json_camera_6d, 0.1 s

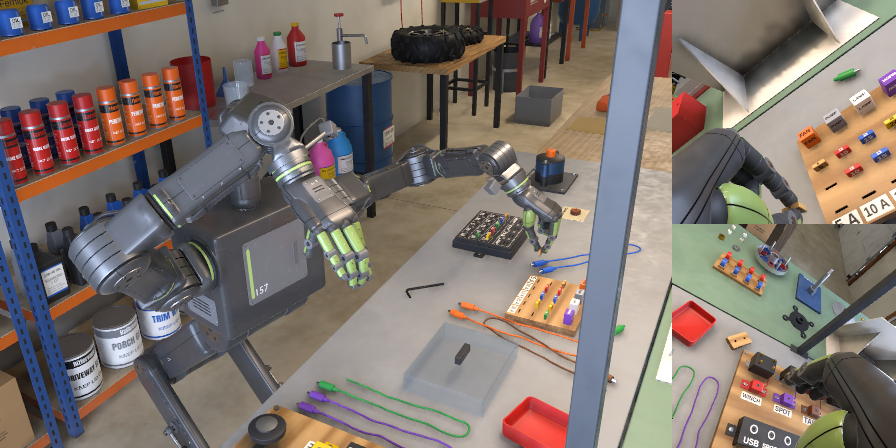R -1 58 1010, 5 90 44, 72 27 -64, 96, tips 15 -12 123, 21 106 124, 4 106 125, -13 107 122, -28 104 102. L 461 51 1503, 10 91 41, -88 -12 47, 0, tips 15 -40 124, 17 -55 125, 7 -45 63, -10 -41 57, -22 -42 51. Base. Camera 1676, -5 -90 -44
{"right": {"position": [-0.001, 0.058, 1.010], "rotation": [0.695, -0.346, 0.630, 0.717, 0.270, -0.643], "gripper": 0.096, "thumb": [0.015, -0.012, 0.123], "index": [0.021, 0.106, 0.124], "middle": [0.004, 0.106, 0.125], "ring": [-0.013, 0.107, 0.122], "little": [-0.028, 0.104, 0.102]}, "left": {"position": [0.461, 0.051, 1.503], "rotation": [-0.471, 0.404, -0.784, -0.877, -0.118, 0.466], "gripper": 0.000, "thumb": [0.015, -0.040, 0.124], "index": [0.017, -0.055, 0.125], "middle": [0.007, -0.045, 0.063], "ring": [-0.010, -0.041, 0.057], "little": [-0.022, -0.042, 0.051]}, "base": [0.000, 0.000, 0.000]}

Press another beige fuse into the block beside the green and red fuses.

{"right": {"position": [-0.001, 0.057, 1.010], "rotation": [0.695, -0.346, 0.630, 0.717, 0.269, -0.643], "gripper": 0.096, "thumb": [0.015, -0.012, 0.123], "index": [0.021, 0.106, 0.124], "middle": [0.004, 0.106, 0.125], "ring": [-0.013, 0.107, 0.122], "little": [-0.028, 0.104, 0.102]}, "left": {"position": [0.440, 0.026, 1.542], "rotation": [-0.471, 0.406, -0.783, -0.877, -0.123, 0.464], "gripper": 0.000, "thumb": [0.017, -0.049, 0.121], "index": [0.018, -0.046, 0.122], "middle": [0.006, -0.044, 0.064], "ring": [-0.010, -0.042, 0.056], "little": [-0.021, -0.041, 0.052]}, "base": [0.000, 0.000, 0.000]}
